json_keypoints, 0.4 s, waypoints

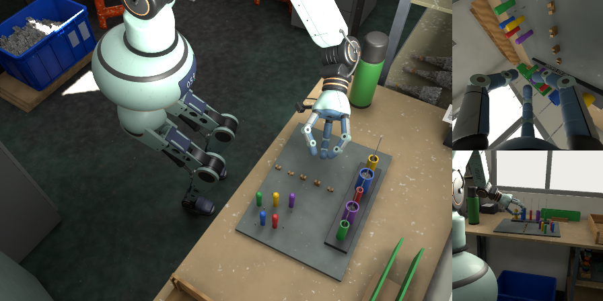R 504 -301 114, 2 -89 -46, 87 25 -44, 25, tips 0 -26 145, 15 9 144, -15 9 145. Base. Camera 498 -890 905, -23 55 -80, 96 28 -8
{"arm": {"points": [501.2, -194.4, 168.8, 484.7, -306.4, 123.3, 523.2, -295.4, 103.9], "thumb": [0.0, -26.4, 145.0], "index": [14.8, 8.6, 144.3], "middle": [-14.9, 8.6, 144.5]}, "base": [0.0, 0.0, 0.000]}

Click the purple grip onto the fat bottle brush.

{"arm": {"points": [499.2, -223.0, 173.3, 468.3, -322.2, 109.5, 511.2, -322.9, 104.4], "thumb": [0.0, -23.9, 145.7], "index": [16.9, 10.0, 145.4], "middle": [-17.0, 10.0, 145.6]}, "base": [0.3, 0.4, 0.000]}
